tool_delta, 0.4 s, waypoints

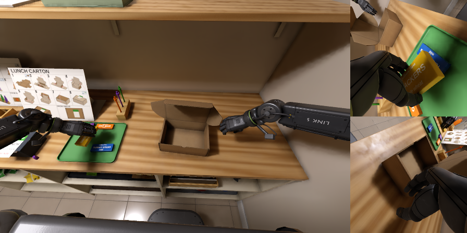R 253 500 326, 15 95 26, -99 15 2, 32, tips 12 17 104, 18 62 106, 4 62 106, -10 62 102, -23 64 92. L -440 547 340, 1 94 34, -100 0 4, 52, tips 13 -12 104, 17 -76 107, 3 -76 105, -11 -76 102, -23 -74 92. Base. Head 3 50. Camera 633, 0 77 64, 100 0 0

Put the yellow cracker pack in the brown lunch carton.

R500500500500500500499t500500500i500501500r500499500l500500500 L484386487501499501485t499491499i500501500m501509500r500501500l500499500 B500500500
